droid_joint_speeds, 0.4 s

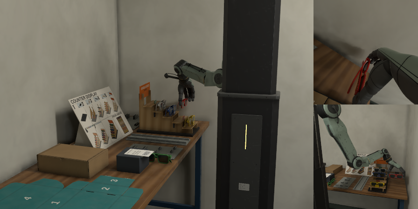R joints -55 20 80 -32 -81 58, 500 440 145, 1 0 -100, 100 -6 1, 115, tips 20 -19 143, 27 136 144, 5 127 148, -16 126 145. Torso joints 802. Base. Camera -1875 -138 656, 93 30 -21, 30 -95 -1

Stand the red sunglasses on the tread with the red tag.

[-0.28, -0.38, 0.67, -0.08, -0.36, 0.06, 0.00, 0.000, 0.000, 0.000, 0.000, 0.000, 0.000, 0.000, 0.000, 0.000, 0.000, 0.000, 0.000, 0.000, 0.000, 0.000, 0.000]
